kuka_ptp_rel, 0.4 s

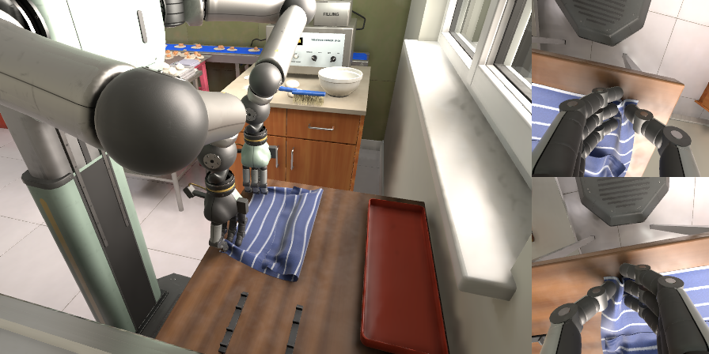R joints 85 15 -115 120 -70 -17 106, 334 -47 18, 0 -1 -100, 5 100 -1, 8, tips 0 -14 145, 23 8 147, 0 11 146, -23 11 147. L joints 87 39 -121 130 -66 -22 98, 327 176 18, 0 1 -100, -18 98 1, 7, tips 0 14 144, 23 -6 146, 0 -10 146, -23 -9 146. Torso joints 759. Base. Camera 609 -531 557, -28 78 -55, 94 33 -2

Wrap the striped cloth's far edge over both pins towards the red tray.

R: PTP_REL {A1 -0.03, A2 -0.13, A3 0.05, A4 -0.14, A5 -0.02, A6 0.05, A7 0.00}
R: GRIP(0.0)
R: SET_thumb({thumb_x 0.0, thumb_y 5.6, thumb_z -0.4})
R: SET_index({index_x 0.0, index_y -5.7, index_z 0.2})
R: SET_middle({middle_x 0.0, middle_y -6.2, middle_z -0.2})
R: SET_ring({ring_x 0.0, ring_y -6.5, ring_z -0.1})
L: PTP_REL {A1 -0.03, A2 -0.17, A3 0.06, A4 -0.10, A5 -0.03, A6 0.06, A7 0.10}
L: GRIP(1.9)
L: SET_thumb({thumb_x 0.0, thumb_y 2.8, thumb_z 0.1})
L: SET_index({index_x 0.0, index_y 3.1, index_z 0.4})
L: SET_middle({middle_x 0.0, middle_y 3.3, middle_z 0.2})
L: SET_ring({ring_x 0.0, ring_y 5.4, ring_z 0.3})
